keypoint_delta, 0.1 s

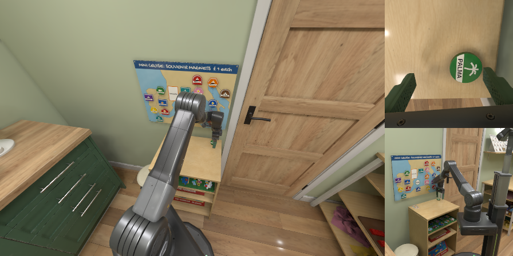R 163 700 676, 0 100 0, 13 0 99, 92. Base. Head -40 40. Camera 742, 0 64 77, 100 0 0

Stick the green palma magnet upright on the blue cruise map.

R500504503500500500500499500 B500500500
